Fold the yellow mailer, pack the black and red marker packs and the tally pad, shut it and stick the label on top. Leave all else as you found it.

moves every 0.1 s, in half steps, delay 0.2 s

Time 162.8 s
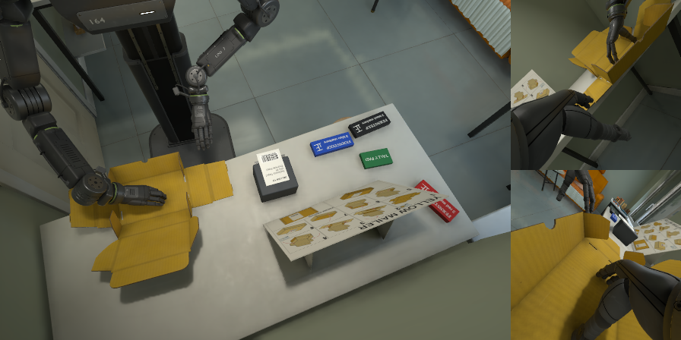C568 R420741321503600499598498520081t512487602i518589604m503595604r489590602l477588586e354673368 L460738378502596474490526596072t553482601i520396597m504397603r489402599l475412585e511669454

Rt499510502i500501500m500479503 Li501497497m500494494r499491491l496494493
Lt491494497i501498497l498497497
Rm500477503 L502502490503502501500l499498498
L514504457513508500500i500497496l499498497
R494524501m500478503 L526504419522516500500i500497497e538510425
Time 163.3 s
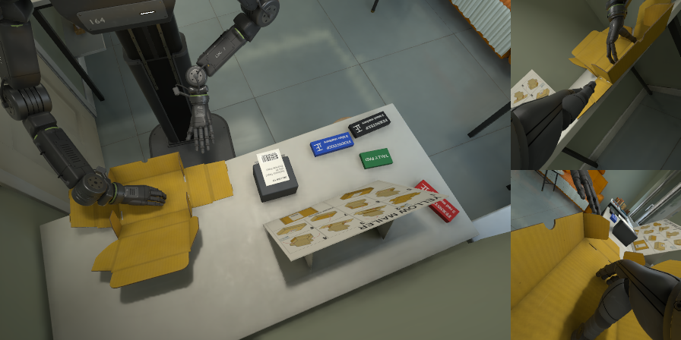C568 R420741321503600499598497520081t512487602i518589604m503593604r489590602l477588586e354673368 L460738378502597474490526596024t547413563i523381584m503371586r486378582l467398574e511669453

R496512500 L533504389531524500500e550508392
R496500500 L535504384531526500500e551502375
R496488500 L530508395530524501500i500499498
R494478501 L524514418523518502500i500500499
R495480503t501498500m500493500 L514522453514512502500i500501500
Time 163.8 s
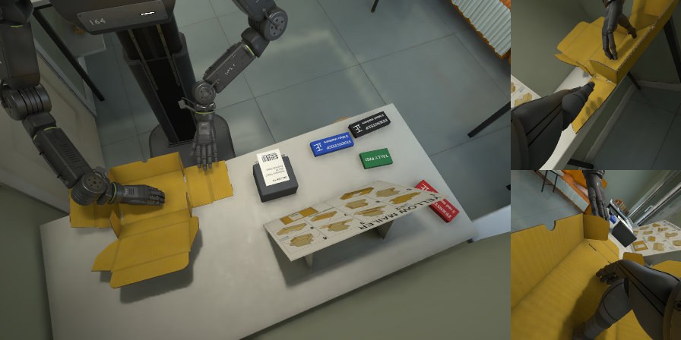C568 R420740321504600500598496520080t511493603i518589604m503583607r489590602l477588586e353673368 L466740361501600491504509600025t547413563i523379581m503371586r486378581l467398574e520671433

Rt501494500m500512499 L506530481
Rm500517498 L502536499
Rm500515498 L499536503
R495500498501498502500 L495526512500496500500i500500501
R490500494499496503500 L491516518502492499500m500501501
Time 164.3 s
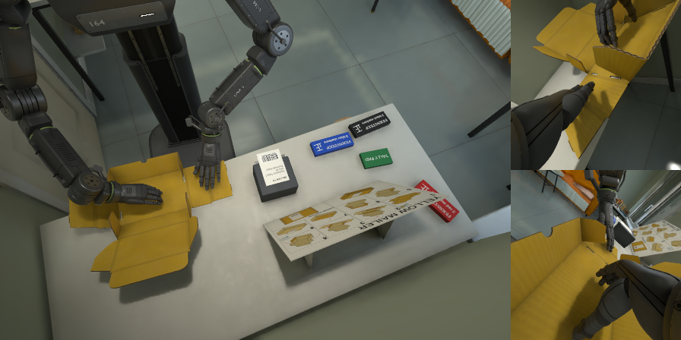C568 R419738322503600500598497520081t512490603i518589604m503582607r489590602l477588586e351672368 L468745352500600500511500599025t546413563i523380581m503371586r486378581l467398574e520671425

R490500494 L488510526502490499500i500501501
L486508530504490500500m501504505
L485506532504490500500i500502503r500503503
L485506532504490500500i500502502m501505506r500503504
L487506531504490500500i500503504m501506507r500504505
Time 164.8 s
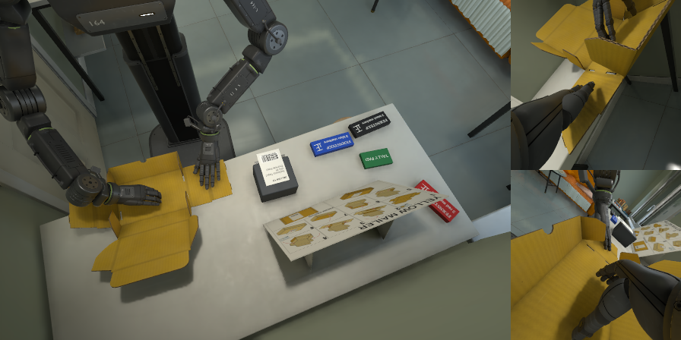C568 R418738320502600500598498522081t512490603i518589604m503589605r489590602l477588586e351672367 L466748356500600498506502600028t546413563i522378579m503366579r485376579l467398573e516673430

R499502503 L488504529504490500500m501507508
R499510503 L491500522504492500500i501503504m501507509r500505505
R499520503 L495494516m501507509
R501528502 L498486510m501507509r499504504l500498498
R501528502 L498478510m501509510r499503503
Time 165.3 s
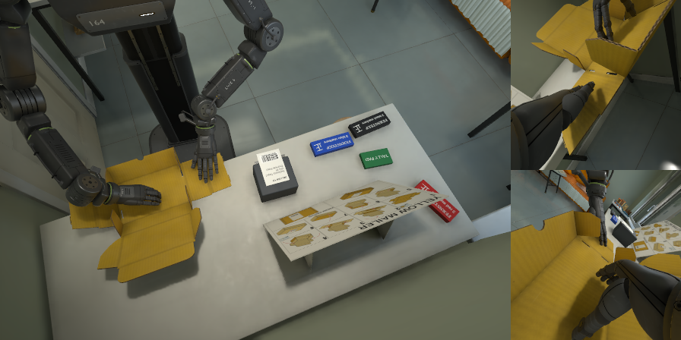C568 R418739321502600500598499522081t512490603i518589604m503589605r489590602l477588586e352672367 L464747360500600498499502600027t546413563i523379581m503368582r486378581l467398573e514674434

R501520502 L491466522497496499500m501508509r499501501
Rm499501501 L483460542490490498500i499499499r500498498l500499499e499492543
L471470571479482497500m500498498e479496573
L462490593471478497500m499496496r501498498e458496593
Rm499502502 L454504608469474496500i500500499m499496495e440496602
